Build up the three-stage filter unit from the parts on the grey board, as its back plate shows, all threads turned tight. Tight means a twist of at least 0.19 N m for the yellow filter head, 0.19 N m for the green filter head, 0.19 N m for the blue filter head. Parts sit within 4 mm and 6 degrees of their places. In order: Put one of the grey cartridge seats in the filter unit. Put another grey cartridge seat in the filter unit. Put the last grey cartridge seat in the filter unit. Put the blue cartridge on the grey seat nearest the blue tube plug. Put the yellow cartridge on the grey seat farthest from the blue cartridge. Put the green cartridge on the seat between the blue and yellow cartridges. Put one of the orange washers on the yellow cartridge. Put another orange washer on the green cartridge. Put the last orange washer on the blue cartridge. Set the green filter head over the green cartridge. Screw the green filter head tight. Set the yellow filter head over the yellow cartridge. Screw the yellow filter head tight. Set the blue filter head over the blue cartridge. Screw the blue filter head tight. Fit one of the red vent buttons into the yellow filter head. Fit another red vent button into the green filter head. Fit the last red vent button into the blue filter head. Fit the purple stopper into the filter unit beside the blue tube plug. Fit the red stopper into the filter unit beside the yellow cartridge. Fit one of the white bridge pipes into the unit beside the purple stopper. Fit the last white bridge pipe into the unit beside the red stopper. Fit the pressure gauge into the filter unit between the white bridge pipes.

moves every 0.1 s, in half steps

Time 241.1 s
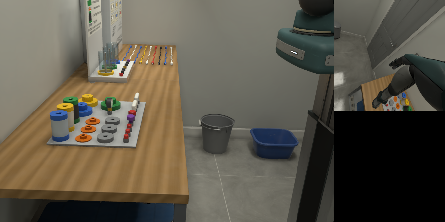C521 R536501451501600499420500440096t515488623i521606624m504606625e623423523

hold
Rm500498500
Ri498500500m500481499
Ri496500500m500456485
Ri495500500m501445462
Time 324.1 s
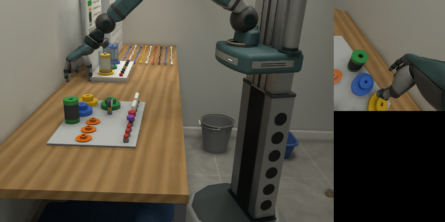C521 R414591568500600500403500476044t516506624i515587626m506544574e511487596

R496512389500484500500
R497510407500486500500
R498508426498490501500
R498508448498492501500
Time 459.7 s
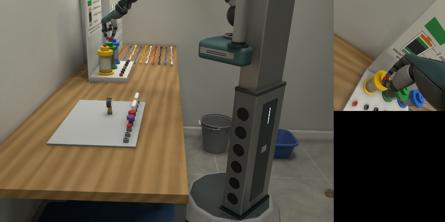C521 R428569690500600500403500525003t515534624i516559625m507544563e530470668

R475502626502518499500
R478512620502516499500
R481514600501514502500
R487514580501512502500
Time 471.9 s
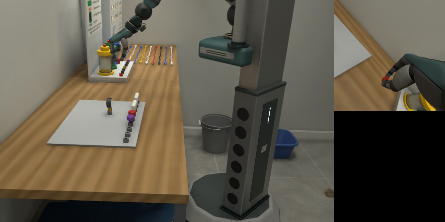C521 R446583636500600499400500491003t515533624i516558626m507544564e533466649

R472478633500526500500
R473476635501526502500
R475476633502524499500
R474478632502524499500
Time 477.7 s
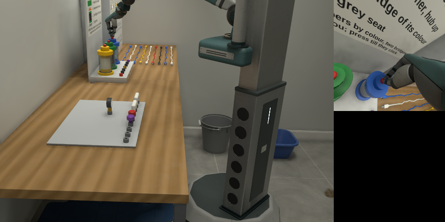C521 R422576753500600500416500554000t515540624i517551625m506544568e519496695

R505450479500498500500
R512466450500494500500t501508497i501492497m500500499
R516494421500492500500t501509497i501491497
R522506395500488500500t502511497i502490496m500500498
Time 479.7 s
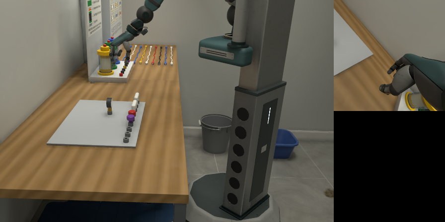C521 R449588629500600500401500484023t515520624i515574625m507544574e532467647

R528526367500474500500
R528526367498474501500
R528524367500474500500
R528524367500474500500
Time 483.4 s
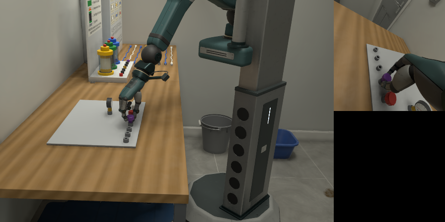C521 R468615537500600500428500431010t515530624i515567625m507544570e529497601

Rm500500497
R499498498m500500497
hold
Rt502518494m500500497
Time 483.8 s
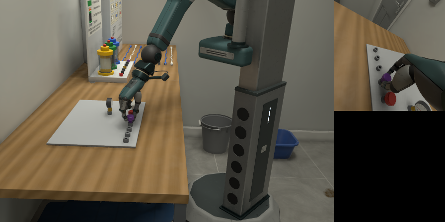C521 R468615536500600500428500431010t515530624i516567625m507544566e529497601

hold
hold
R500480500m500501498
R499458503
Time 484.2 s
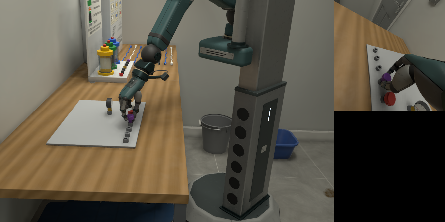C521 R468614536500600500428500431010t515530624i516567625m507544564e529496601

R500438507
R501432516
R498446547500506500500
R495468581500512500500
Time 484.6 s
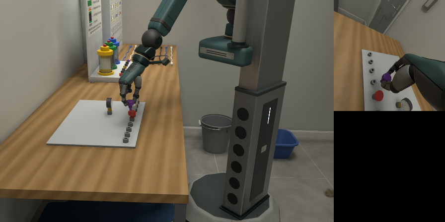C521 R468601541500600500427500432011t515530624i516567625m507545563e532486606

R494482608500516500500
R494490623502518499500
R493496628502520499500
R490500630500520500500
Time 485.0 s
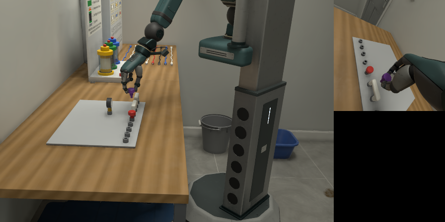C521 R467598566500600500418500442011t515530624i516567625m507545563e533476618

R491502632500522500500
R491502632502524499500
R491500632502524499500
R491502635502526499500
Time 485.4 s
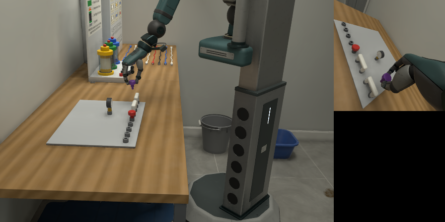C521 R465598594500600500409500458011t515530624i516567625m507545563e532471630

R491504635500526500500
R490504633500528500500
R490504633502528499500
R491504635502528499500
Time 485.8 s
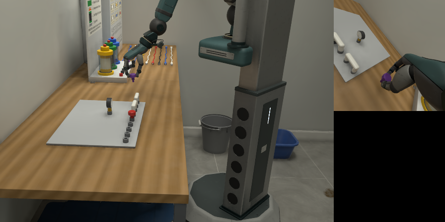C521 R464599622500600500403500478011t515530624i516567625m507545563e531468642

R491504635501530502500
R492504637501530502500
R492506637502530499500
R490506638502530499500
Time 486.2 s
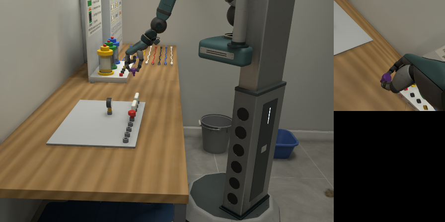C521 R462600650500600500400500500011t515530624i516567625m507545563e530468654

R490504638500530500500
R493504638500530500500
R495506637502530499500
R493504638503528501500
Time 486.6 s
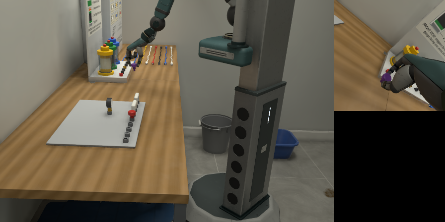C521 R461601678500600499403500522011t515530624i516567625m507545563e529470666

R493504638501528502500
R495506637500526500500
R495504637502524499500
R495504637503524501500
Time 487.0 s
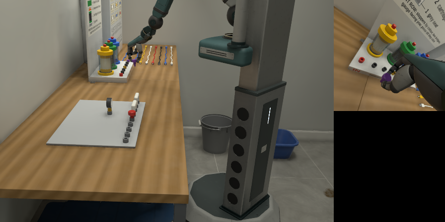C521 R459602706500600500409501541011t515530624i516567625m507545563e529474679

R495504637501524502500
R495504634501522502500
R495506634500520500500
R494506633500518500500
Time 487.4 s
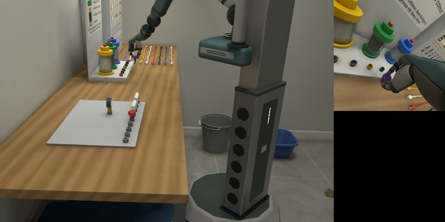C521 R458603734500600500417500556011t515530624i516567625m507545563e529481691

R485504627501516502500
R473504613501512502500
R458502584
R448502555
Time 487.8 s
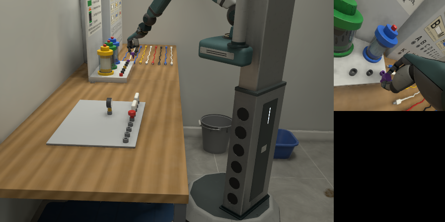C521 R452604757500600500423501563011t515530624i516567625m507545563e527491701

R454500529
R467500513501498502500
R483500504t503517495i502483495
R493500500
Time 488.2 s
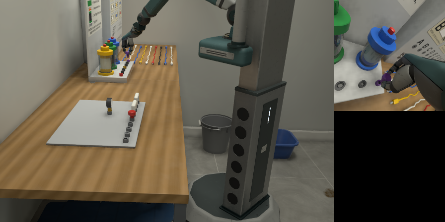C521 R444604761500600500422500563011t516530624i516567625m507545563e524497702

hold
hold
R504504502505498504500
R507506503510498508500
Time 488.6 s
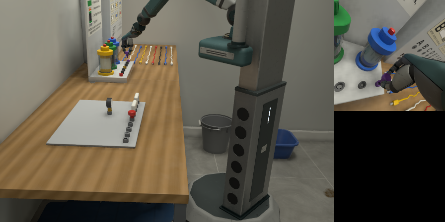C521 R444604762499600502422498562011t517530624i516567625m507545563e524497702

R504502502507500507500
Rt500517495
R500500500
hold
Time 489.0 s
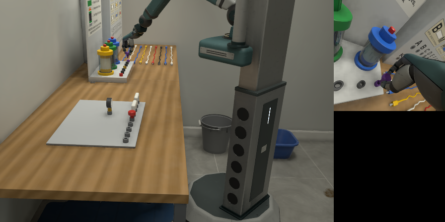C521 R445604762496600505422494562011t517530624i516567625m507545563e524497702

hold
hold
R501510502
R501520502
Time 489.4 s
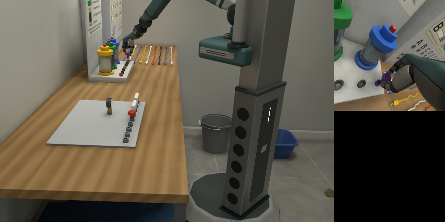C521 R445606762496600505422494562011t517530624i516567625m507545563e524497703

R500524500
R500520500
R500514500
R500514500499500498500
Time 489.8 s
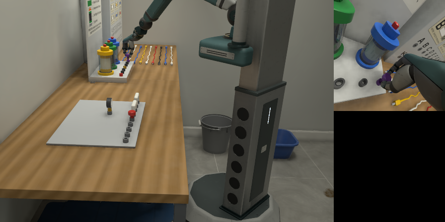C521 R445608762495600505422493562011t516530624i516566625m507545563e523499703

hold
hold
R500506500501498497500
R500500500
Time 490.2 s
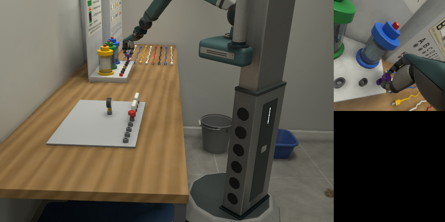C521 R445608762497600505421494561011t516530624i516567625m507545563e523499703

R500496500502498499500
R502488499502498499500
R502490499
hold
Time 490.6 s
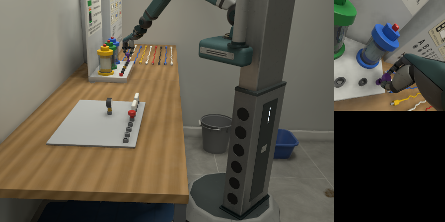C521 R445607762497600505421494560011t516530624i516567625m507545563e524498703

Rt499517495
hold
hold
hold
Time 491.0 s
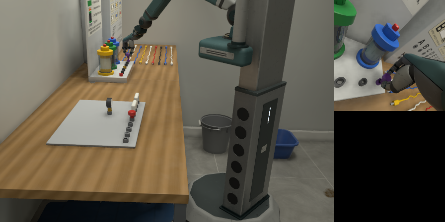C521 R445607762497600505421495560011t515529624i516567625m507545563e524498703

hold
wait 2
R500506500498502501500
R498512501497504502500
R498512501t502517495
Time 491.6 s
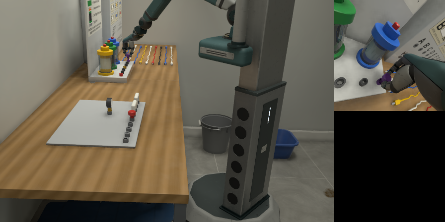C521 R445608762496600504422495562011t515529624i516567625m507545563e523499703

R500510500498502501500
R500506500
hold
hold
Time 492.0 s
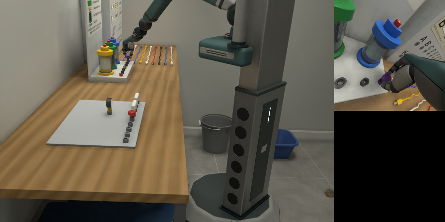C521 R445609762496600503422495563011t515529624i516566625m507545563e523500703

R501506502t502521493i503480493
R501514502t503532487i504470487
R500518500t504533486i505469486
R500524500t503534486
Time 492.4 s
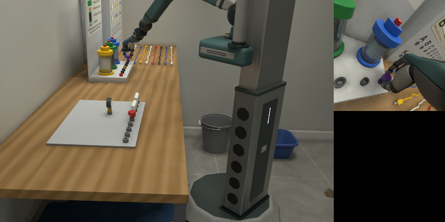C521 R445610762495600504422494563010t514530624i518565624m507545563e523501704

R500530500t505534486
R501534502t505534485i504470487
hold
R501532502
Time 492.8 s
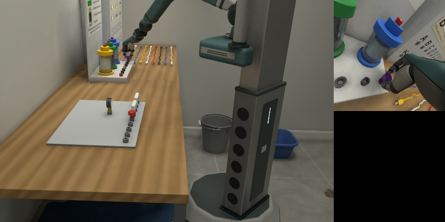C521 R445611762495600504422494563010t515529624i518565624m507545563e522501704

hold
hold
R500516500
R500504500t503526491i501477492
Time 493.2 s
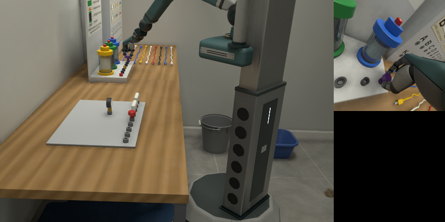C521 R445610762496600504422494563010t515529624i518565624m507545563e523501704

R500502500t501509498i500492498
Rt500499500i501501500
R501504502t500497500i501503500
Rt500497500i501503500
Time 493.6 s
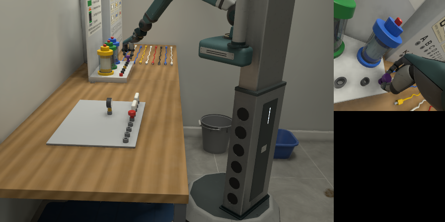C521 R445610762496600504422495563015t514526624i517568625m507545563e523501703

hold
hold
Rt501496500i500499500m500499503
Ri499501500m500499507
Ri498502501m500498507
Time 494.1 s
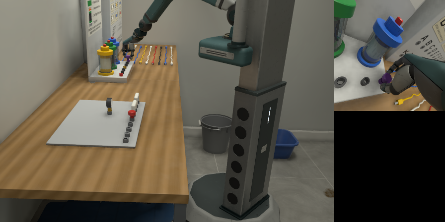C521 R445611762496600504422495563018t515523624i518569625m507544566e523501704

R500496500i498503501m500500506
R500480500m499500505
R504462499499500498500i499501500
R526458499499502498500
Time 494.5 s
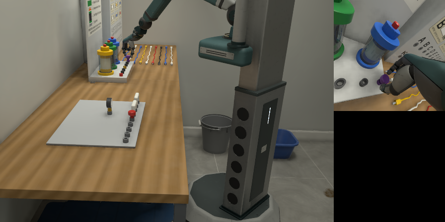C521 R445606762497600503422495563021t515522624i516572626m506543573e524498703

R547466494499504498500
R549476479
R537484455500498500500
R523492421499492498500
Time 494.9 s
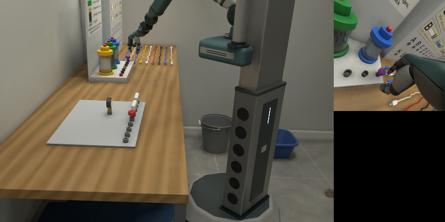C521 R454601757497600503423495563021t515522624i515572626m506543574e529487700

R511498393499486498500t500498500i500502500
R508502378499482498500
R508504371499482498500i500501500
R507502369499480498500
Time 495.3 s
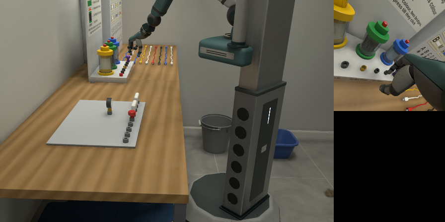C521 R457601731497600503416496554023t515520624i515574626m506543574e529479689

R506502367499478498500
R505502366499478498500
R505502366496476498500
R505502366498476497500
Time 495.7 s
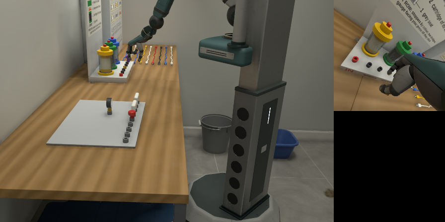C521 R459601703498600502408497538023t515520624i515574626m506543574e529473677

R505502366499474498500
R505504363499472498500
R505502363499472498500
R505502363497472499500
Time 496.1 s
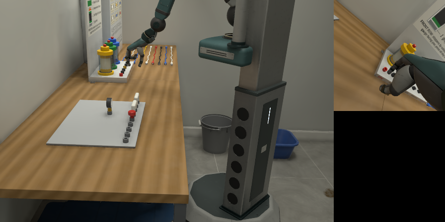C521 R461601675499600501402498519023t515520624i515574626m506543574e529470665

R505502363497470499500
R505502363499470498500
R505502363499470498500
R507502362499470498500
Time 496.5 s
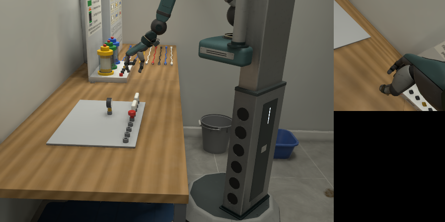C521 R463602647499600500400499496023t515520624i515574626m506543574e528469652

R506502360499468498500
R506502360500470500500
R507502362497470499500
R509502361497472499500
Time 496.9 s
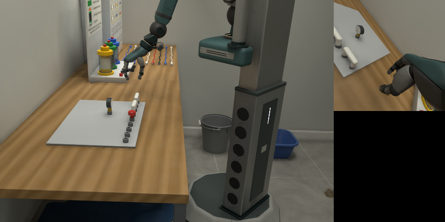C521 R464602618500600500404500473023t515520624i515574626m506543574e529471639

R509502361498472501500
R509502361498472501500
R509502361500472500500
R509502361500474500500
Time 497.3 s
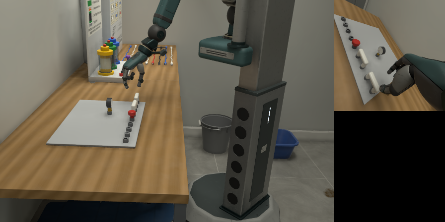C521 R466603589500600500411500454023t515520624i515574626m506543574e530474626

R511502364499476498500
R512502368497478499500
R509504375498480501500
R508506395498484501500
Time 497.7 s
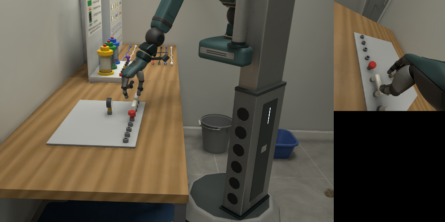C521 R468604562500600500420500439023t515520624i515574626m506543574e531481614

R507508415498488501500
R505514443498492501500
R503518469500496500500
R503512486
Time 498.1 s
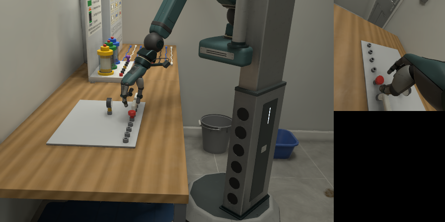C521 R468607549500600500425500434023t515520624i515574626m506543574e530486608

R502504496
hold
hold
R499512498
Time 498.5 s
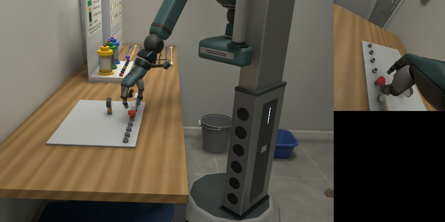C521 R469607549500600500425500434023t515520624i515574626m506543574e530487608

R498524497
R498530497
R500530500t500505500i500494500
R500522500
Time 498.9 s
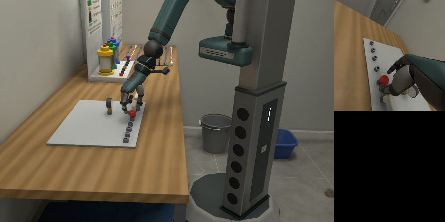C521 R468613548500600500425500434022t515521624i515573626m506543574e528491606

R500514500i500494500
R500508500t500504500i500494500
Ri500494500
Rt500504500i500494500
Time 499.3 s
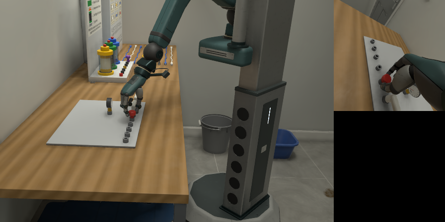C521 R468615548500600500425500434014t515525624i516566626m506543574e528493605

Rt500503499i500495498
Rt501510497i501489496m500500498
Rt502517495i503483494m501500497
Rt502518495
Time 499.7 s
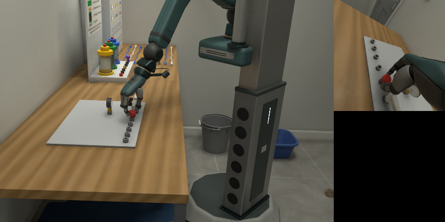C521 R468615548500600500425500434012t515526624i516564625m506543572e528493605

Rt501518495i502483494m500500497
R501496502m500500497
R501480502m500500497
R501460502t502518495m500500497
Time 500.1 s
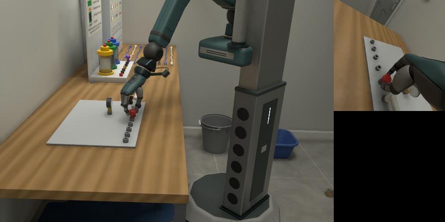C521 R468614548500600500425500434012t515527624i515564625m507544569e528491606

R501438504
R499426513m500500497
R495440542500506500500
R493464575500512500500m500500497
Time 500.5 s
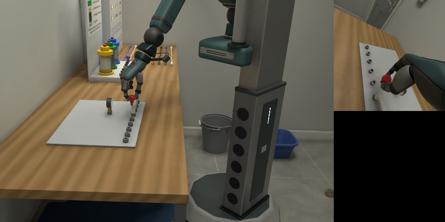C521 R468600552500600500423500436012t515527624i515564625m507544565e532481611

R490482602500516500500
R487494618500520500500
R487500626500522500500m500501499
R486502628502522499500
